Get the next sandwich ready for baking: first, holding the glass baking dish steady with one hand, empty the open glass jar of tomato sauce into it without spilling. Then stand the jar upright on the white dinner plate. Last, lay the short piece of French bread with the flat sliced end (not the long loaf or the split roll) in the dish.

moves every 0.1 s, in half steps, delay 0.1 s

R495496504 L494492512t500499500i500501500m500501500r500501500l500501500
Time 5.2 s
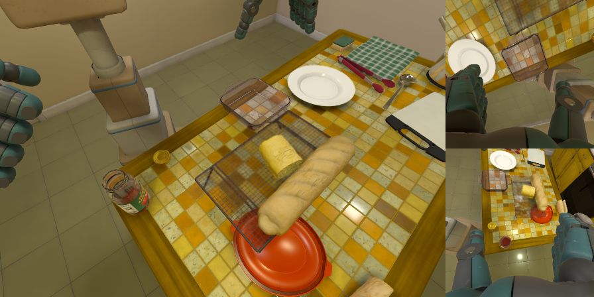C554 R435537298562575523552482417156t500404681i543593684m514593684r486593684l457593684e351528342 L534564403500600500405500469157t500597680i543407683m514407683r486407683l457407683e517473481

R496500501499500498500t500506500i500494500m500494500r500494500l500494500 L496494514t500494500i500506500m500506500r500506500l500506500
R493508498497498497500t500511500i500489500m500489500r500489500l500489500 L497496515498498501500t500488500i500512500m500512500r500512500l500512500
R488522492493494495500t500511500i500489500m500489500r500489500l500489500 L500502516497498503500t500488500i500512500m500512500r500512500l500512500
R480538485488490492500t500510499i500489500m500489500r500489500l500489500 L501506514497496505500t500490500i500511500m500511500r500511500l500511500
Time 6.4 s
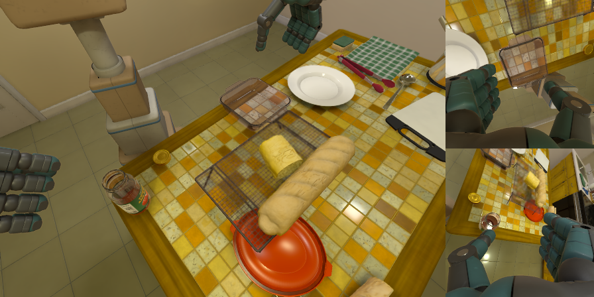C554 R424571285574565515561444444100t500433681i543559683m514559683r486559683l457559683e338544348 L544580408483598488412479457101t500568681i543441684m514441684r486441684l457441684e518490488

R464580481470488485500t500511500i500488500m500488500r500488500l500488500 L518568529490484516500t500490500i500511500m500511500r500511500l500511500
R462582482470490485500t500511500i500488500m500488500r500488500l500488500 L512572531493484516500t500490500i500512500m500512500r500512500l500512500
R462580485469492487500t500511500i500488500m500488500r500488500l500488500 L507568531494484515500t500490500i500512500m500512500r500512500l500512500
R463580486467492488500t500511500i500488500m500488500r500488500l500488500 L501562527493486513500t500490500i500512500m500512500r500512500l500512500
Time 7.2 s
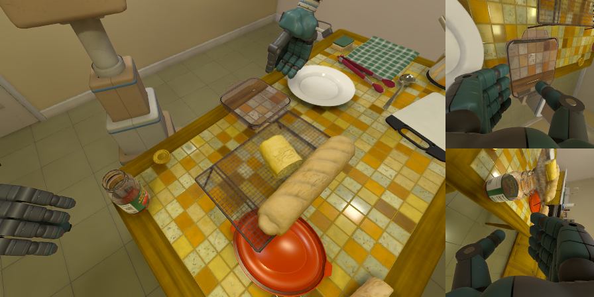C554 R409606278585553500552416486050t500455681i543531684m514531684r486531684l457531684e327556355 L548608418465589471430455444053t500547681i543469684m514469684r486469684l457469684e513521491

R477536498482498497500t500513500i500496500m500496500r500496500l500496500 L499516511498494501500t500488500i500503500m500503500r500503500l500503500
R484520500489500499500t500502499i500498500m500498500r500498500l500498500 L498508507498496501500t500488500
R491510502494502499500t500508498i500495499m500495499r500495499l500495499 Lt500497499i500502500m500502500r500502500l500502500
Rt500505500i500499500m500499500r500499500l500499500 Lt500492498i500504499m500504499r500504499l500504499
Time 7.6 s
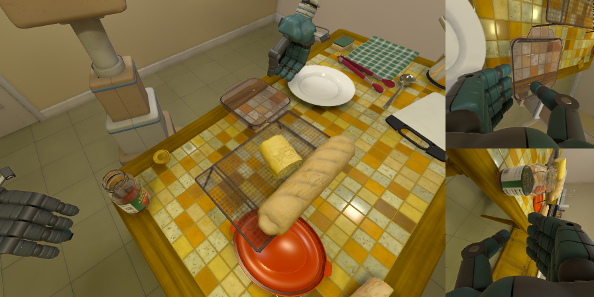C554 R406614277586550494550413496037t500465681i543527684m514527684r486527684l457527684e325558358 L549612419464588469433453442037t500535681i543472684m514472684r486472684l457472684e512525491

Rt500506499i500498500m500498500r500498500l500498500 Lt500496500i500501500m500501500r500501500l500501500
Rt500510497i500496499m500496499r500496499l500496499 L497496503t500495500i500501500m500501500r500501500l500501500
Rt500500501i500501500m500501500r500501500l500501500 Lt500492498i500502499m500502499r500502499l500502499
Rt500500501 Lt500500501i500499500m500499500r500499500l500499500
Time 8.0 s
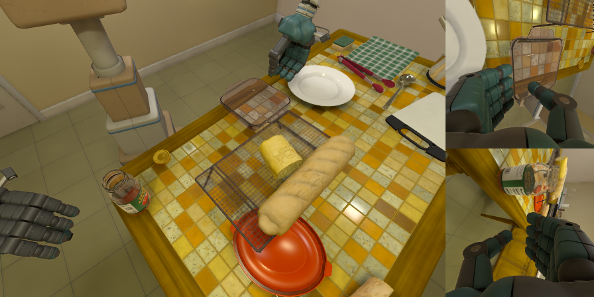C554 R406614277586550493550413496027t500472679i543524683m514524683r486524683l457524683e325558358 L549612419465588469433453442031t500531680i543474683m514474683r486474683l457474683e512525491

Lt500500501
R495492507 L494492502t500502501i500498501m500498501r500498501l500498501
L493490503
L495492504
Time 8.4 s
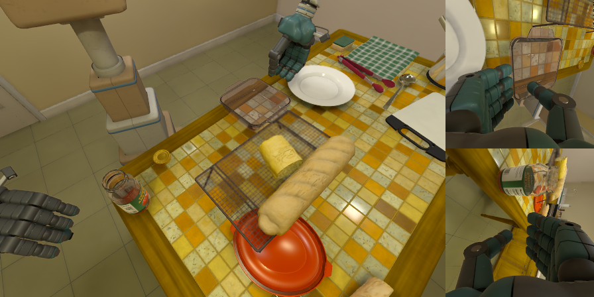C554 R405614278586550493550413496030t500470680i543526683m514526683r486526683l457526683e325559359 L548612419465588469433453442031t500530680i543473683m514473683r486473683l457473683e512525491

R497494503
hold
hold
L496498501
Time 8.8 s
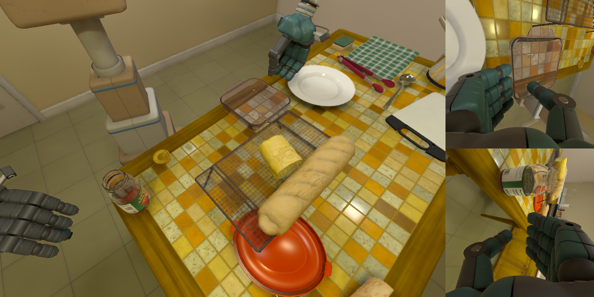C554 R405614278586550493550413496030t500470681i543526683m514526683r486526683l457526683e324559359 L548612419465588469433453442032t500530680i543473684m514473684r486473684l457473684e512525492

L496500501
L494508499
L493516498
L492526496
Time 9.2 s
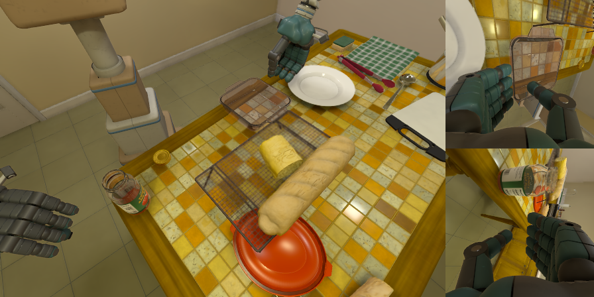C554 R405614278586550493550413496030t500470681i543526683m514526683r486526683l457526683e324559359 L548614419465588469433453442032t500530680i543473684m514473684r486473684l457473684e512526491

L491534495
L491540495500498500500
L491538495
L491534495
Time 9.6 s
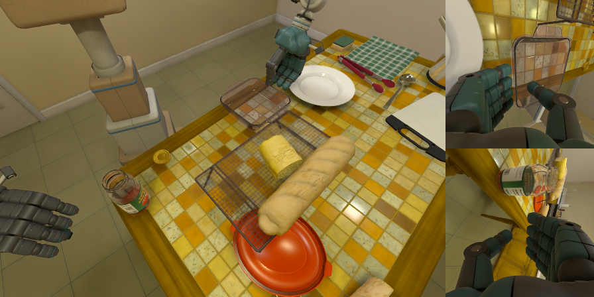C554 R405614277586550493550413496030t500470681i543526683m514526683r486526683l457526683e324559359 L547622418464588469434453442032t500530680i543473684m514473684r486473684l457473684e510533488

L492528493
L493520498
L494510499
hold
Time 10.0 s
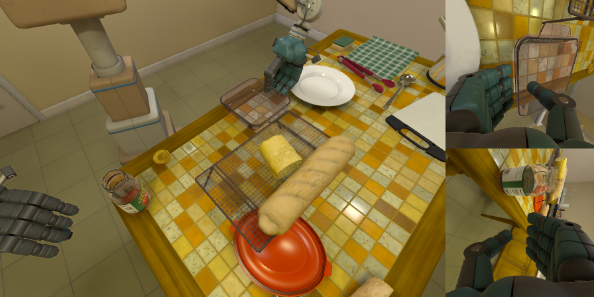C554 R405614277586550493550413496030t500470681i543526683m514526683r486526683l457526683e324559359 L546628416464588469434453442032t500530680i543473684m514473684r486473684l457473684e508539485

hold
L498496501t500499500i500501500m500501500r500501500l500501500
Lt500495500i500506500m500506500r500506500l500506500
hold
Lt500495500i500506500m500506500r500506500l500506500
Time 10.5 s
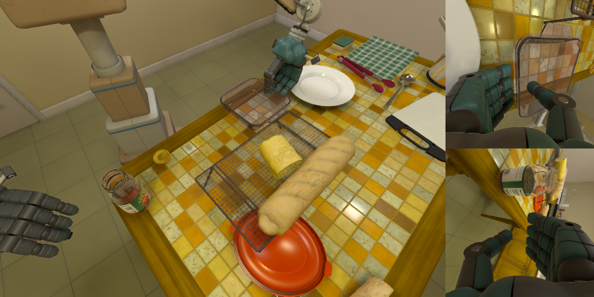C554 R405614278586550493550413496030t500470681i543526683m514526683r486526683l457526683e324559359 L546629416465588469434453442030t500529680i543474684m514474684r486474684l457474684e508539485

Lt500495500i500506500m500506500r500506500l500506500
Lt500495500i500506500m500506500r500506500l500506500
Lt500495500i500506500m500506500r500506500l500506500
Lt500495500i500506500m500506500r500506500l500506500
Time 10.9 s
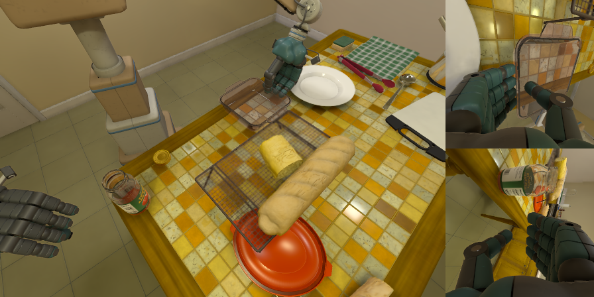C554 R405614278586550493550413496030t500470681i543526683m514526683r486526683l457526683e324559359 L546629416465588469434453442017t500524680i543482684m514482684r486482684l457482684e508539485

Lt500495500i500506500m500506500r500502500l500501500
L496494501t500495500i500506499m500506499r500500499
Lt500495500i500506499m500506499
Lt500495500
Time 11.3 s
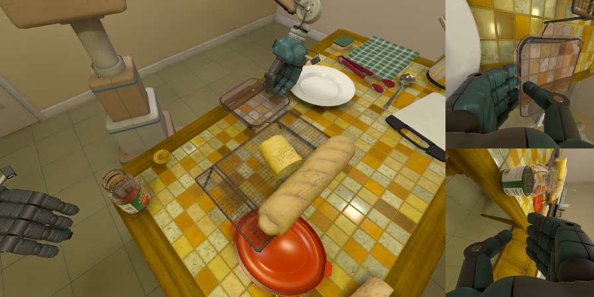C554 R405614278586550493550413496030t500470681i543526683m514526683r486526683l457526683e324559359 L546629416465588469434453442007t500518680i543486684m514486684r486486684l457486684e507539485

Lt500495500m500503500
Lt500498499i500502499m500502499r500502499l500502499
Lt500493497i500505498m500505498r500505498l500505498
Lt500489494i500507497m500507497r500507497l500507497
Lt500488494i500507497m500507497r500507497l500507497
Lt500488494i500507497m500507497r500507497l500507497
Lt500488495i500507498m500507498r500507498l500507498
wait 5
L496492501
hold
hold
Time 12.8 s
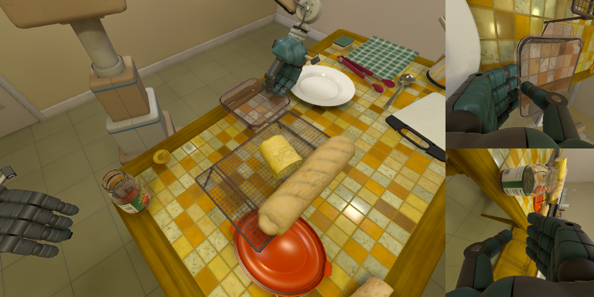C554 R405614278586550493550413496030t500470681i543526683m514526683r486526683l457526683e324559359 L546629416465588469434453441002t500515680i543488684m514488684r486488684l457488684e507539485

hold
L496492501
L492492499
L485492494
L478492489
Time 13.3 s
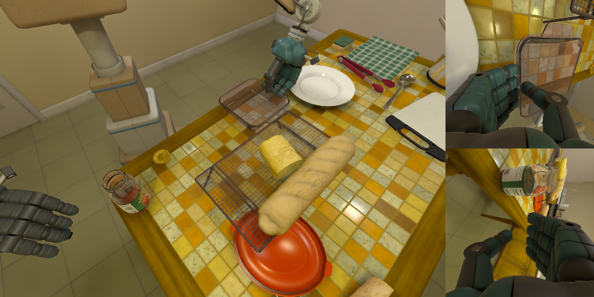C554 R405614278586550493550413496030t500470681i543526683m514526683r486526683l457526683e324559359 L545629416465588469434453441002t500515680i543488684m514488684r486488684l457488684e507539485

L472492484
L464492478
L457492473
L455494467
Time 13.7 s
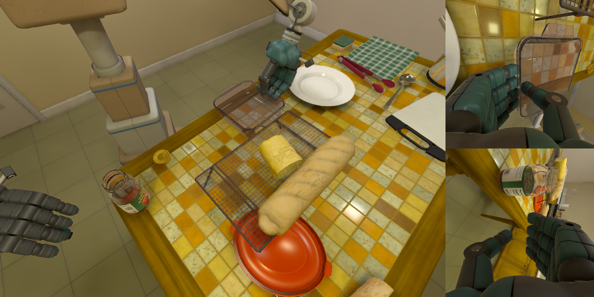C554 R405614278586550493550413496030t500470681i543526683m514526683r486526683l457526683e324559359 L539629411465589469434453441002t500515680i543488684m514488684r486488684l457488684e506540487

L454494462
L453492461
L453492461
L453494461
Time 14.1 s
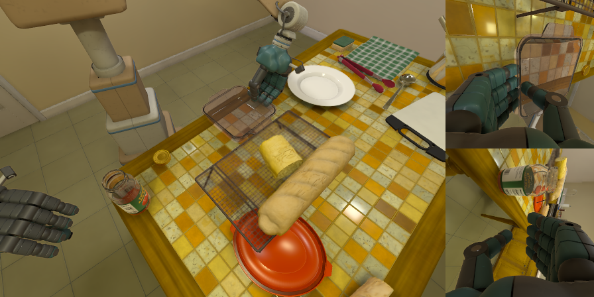C554 R405614277586550493550413496030t500470681i543526683m514526683r486526683l457526683e324559359 L529629403465589469434454441002t500515680i543488684m514488684r486488684l457488684e504543487

L455494460
L455492460
L456492458
L458492457
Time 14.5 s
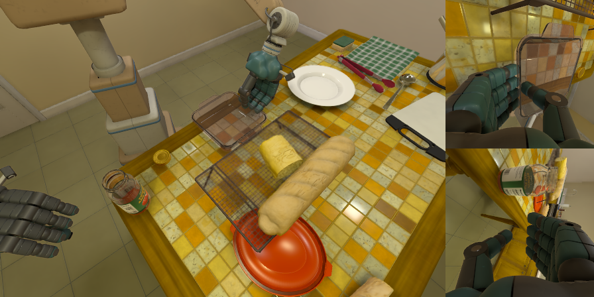C554 R405614278586550493550413496030t500470681i543526683m514526683r486526683l457526683e324559359 L520629394465589469434454441002t500515680i543488684m514488684r486488684l457488684e502548485

L458494457
L456494456
L458494457
L459492459
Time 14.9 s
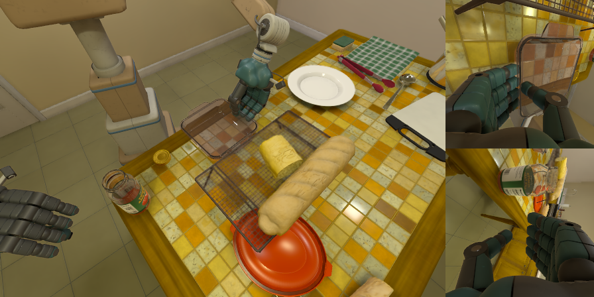C554 R405614277586550493550413496030t500470681i543526683m514526683r486526683l457526683e324559359 L511629384465589469434454441002t500515680i543488684m514488684r486488684l457488684e498554479

L459492461
L460492463498502501500
L464494468
L469494474
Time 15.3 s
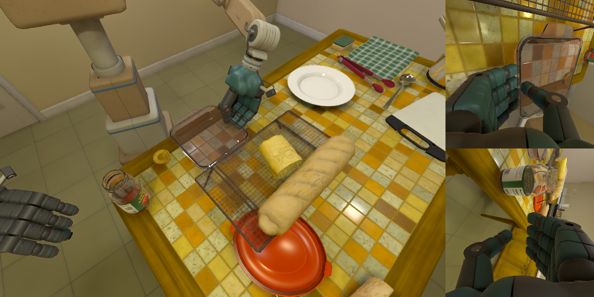C554 R405614277586550493550413496030t500470681i543526683m514526683r486526683l457526683e324560359 L503629375465588470433453442002t500515680i543488684m514488684r486488684l457488684e494560473

L475492479
L482492487
L487494493
L492494496
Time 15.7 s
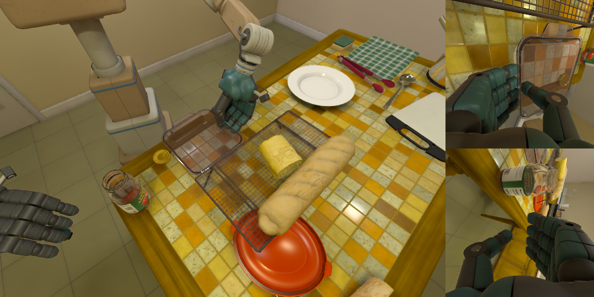C554 R405614277586550493550413496030t500470681i543526683m514526683r486526683l457526683e324560359 L498629371465588470433453442002t500515680i543488684m514488684r486488684l457488684e491564469

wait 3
Lt500494498i500503499m500503499r500503499l500503499
Lt500499500i500501500m500501500r500501500l500501500
Lt500501500i500499500m500499500r500499500l500499500
Lt500502500i500498500m500498500r500498500l500498500
Lt500502499i500498499m500498499r500498499l500498499
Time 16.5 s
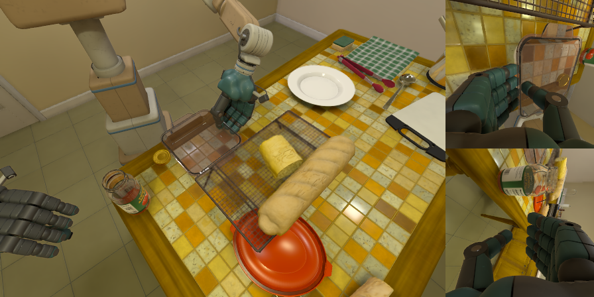C554 R405614278586550493550413496030t500470681i543526683m514526683r486526683l457526683e324560359 L498628371464588469433453442005t500517680i543486684m514486684r486486684l457486684e490564469

Lt500503499i500498499m500498499r500498499l500498499
L497496503t500509500i500492500m500492500r500492500l500492500
Lt500511500i500489500m500489500r500489500l500489500
hold
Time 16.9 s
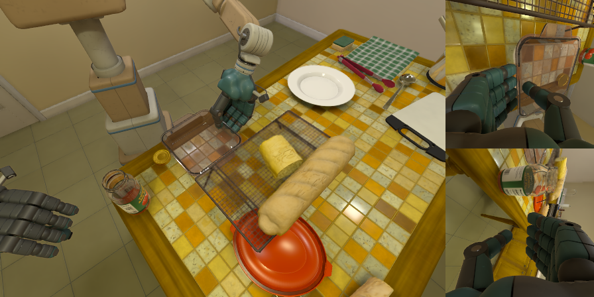C554 R405614277586550493550413496030t500470681i543526683m514526683r486526683l457526683e324560359 L498628371464588469433453442014t500521680i543481684m514481684r486481684l457481684e491564469

hold
hold
hold
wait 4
L498500501
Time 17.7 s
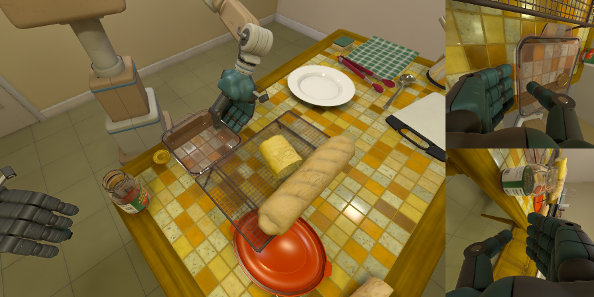C554 R405614277586550493550413496030t500470681i543526683m514526683r486526683l457526683e324560359 L498628371464588469434453442029t500529680i543474684m514474684r486474684l457474684e491564469

hold
hold
hold
L500490503
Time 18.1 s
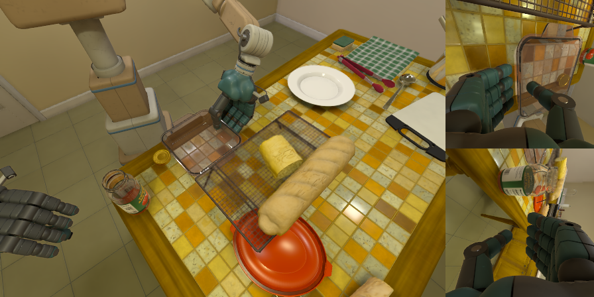C554 R405614277586550493550413496030t500470681i543526683m514526683r486526683l457526683e324560359 L498629371464588469434453442029t500529680i543474684m514474684r486474684l457474684e490564469

L503482503
L507470505
L508458507t500503500i500497500m500497500r500497500l500497500
L505446503497502497500t500509500i500492500m500492500r500492500l500492500
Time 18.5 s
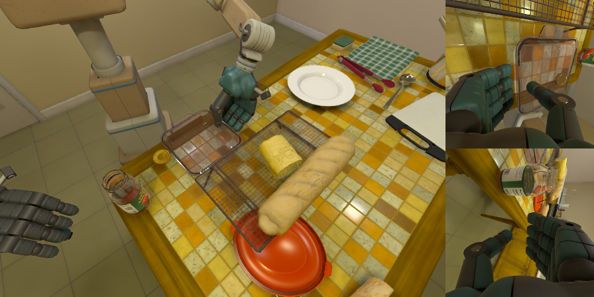C554 R405614277586550493550413496030t500470681i543526683m514526683r486526683l457526683e324560359 L499625371464588469434453442030t500529680i543474684m514474684r486474684l457474684e492562470

L500436497495506497500t500514500i500486500m500486500r500486500l500486500
L489432486488514494500t500518500i500483500m500483500r500483500l500483500
L477436472481522492500t500520500i500482500m500482500r500482500l500482500
L463442458472530491500t500521500i500482500m500482500r500482500l500482500
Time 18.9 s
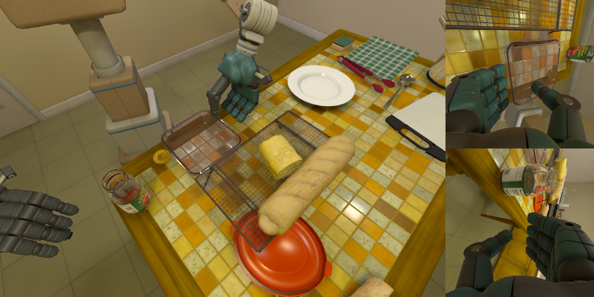C554 R405614278586550494550413496030t500470681i543526683m514526683r486526683l457526683e324559359 L499612369465587466428452450057t500541680i543459684m514459684r486459684l457459684e498557472

L454448447466536489500t500522500i500481500m500481500r500481500l500481500
L445460442462538487500t500521500i500482500m500482500r500482500l500482500
L440470438462536487500
L435480439459534487500
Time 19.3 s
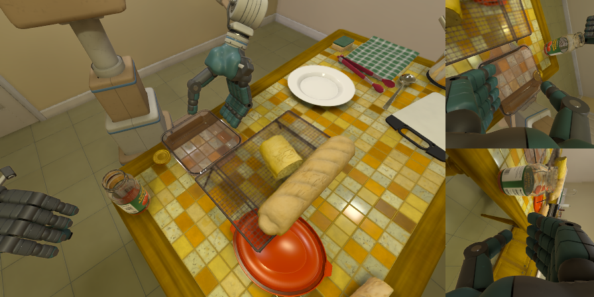C554 R405614277586550493550413496030t500470681i543526683m514526683r486526683l457526683e324559359 L489603357462581454414451484101t500563681i543437684m514437684r486437684l457437684e497558469

L434486438456534487500
L431494440456532487500
L427498441456532487500
L422502442457530486500
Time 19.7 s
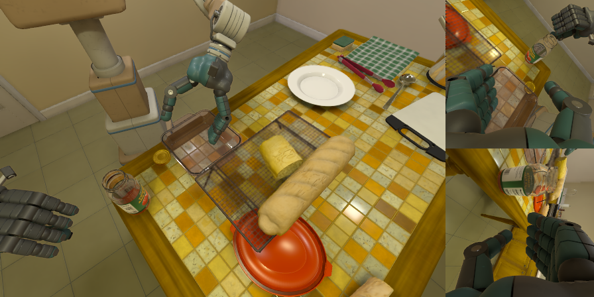C554 R405614277586550493550413496030t500470681i543526683m514526683r486526683l457526683e324560359 L474601343456568441410461521111t500570680i543433684m514433684r486433684l457433684e486567464

L421506440456528484500
L421510443458524483500
L423512449459522484500
L430510459466518486500
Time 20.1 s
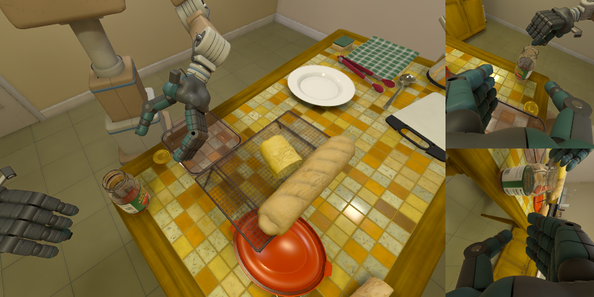C554 R405614277586550493550413496030t500470681i543526683m514526683r486526683l457526683e324560359 L458602330450553431414483549111t500570680i543433684m514433684r486433684l457433684e471577457

L444510468474514487500
L460506479482508491500
L476502489489504496500
L489500496
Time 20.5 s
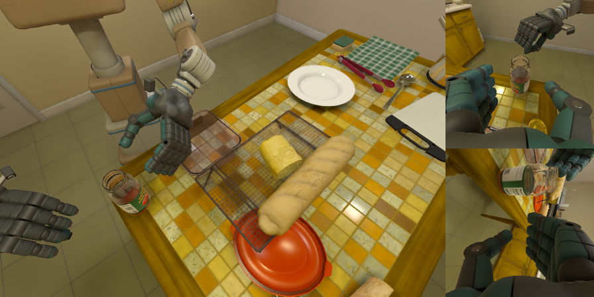C554 R405614277586550493550413496030t500470681i543526683m514526683r486526683l457526683e324560359 L447604323448544427419500558111t500570680i543433684m514433684r486433684l457433684e458581452

hold
hold
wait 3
L501498504
hold
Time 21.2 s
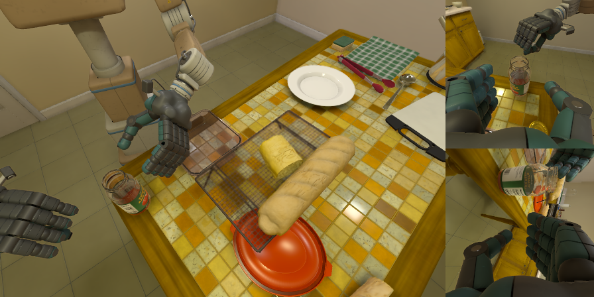C554 R405614277586550493550413496030t500470681i543526683m514526683r486526683l457526683e324560359 L446604322447544427419500558111t500570680i543433684m514433684r486433684l457433684e457581451

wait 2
L498496501
hold
R500494503e505498491 Le506506488
Re504506492
Re502510493 L500496503e508514491
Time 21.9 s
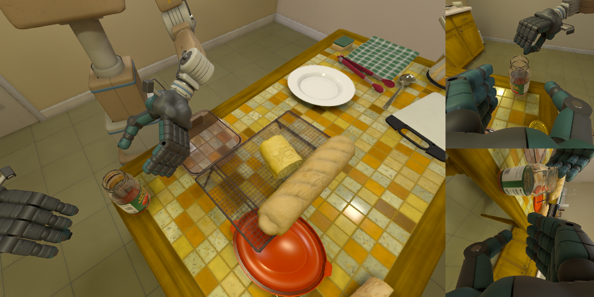C554 R405613277586550493550413496030t500470681i543526683m514526683r486526683l457526683e324560359 L446605323447543427419500558111t500570680i543433684m514433684r486433684l457433684e457582451

R498494504e502512493 Le510516490
Re499516493 L498494501e511520488
Re499520493 Le511522488
Re499524493 Le513524487
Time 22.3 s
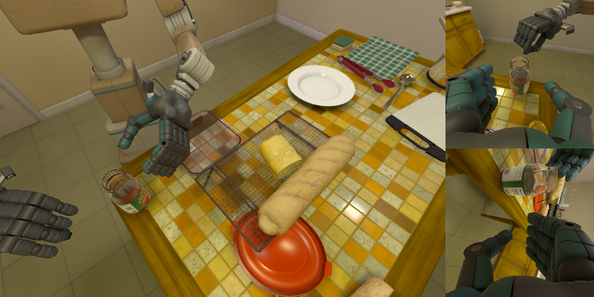C554 R405614277586550493550413496030t500470681i543526683m514526683r486526683l457526683e323565360 L446605323447544427419500558111t500570680i543433684m514433684r486433684l457433684e458586451

Re499526493 L500496503e514528489
Re498528491 Le516530487
Re498530491 Le516532485
Re498532491 Le516534485
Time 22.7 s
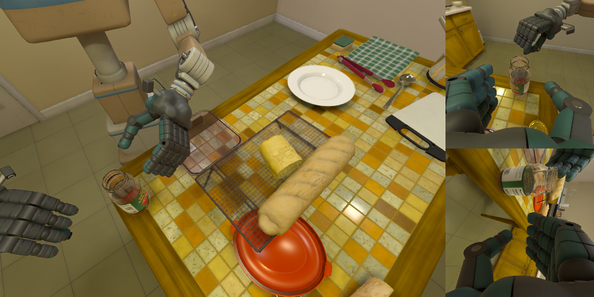C554 R405613277586550493550413496030t500470681i543526683m514526683r486526683l457526683e322573361 L447604323447544427419500558111t500570680i543433684m514433684r486433684l457433684e461592451

Re498532488 Le517534483
R500494503e498532488 Le519534482
Re500532487 Le519534482
Re500532487 Le521532481
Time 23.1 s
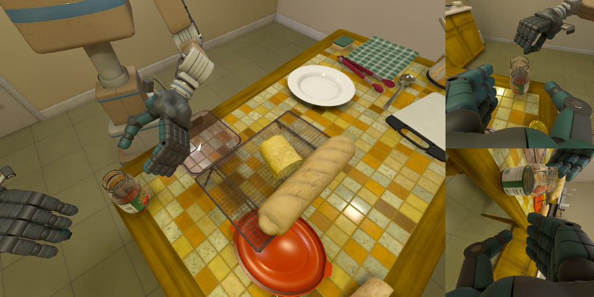C554 R405613277586550493550413496030t500470681i543526683m514526683r486526683l457526683e320581360 L447604323448544427419500558111t500570680i543433684m514433684r486433684l457433684e464599449

Re500530487 Le521532481
Re499530486 Le521530481
Re500528484 Le522530480
Re500528484 L498496501e522530480
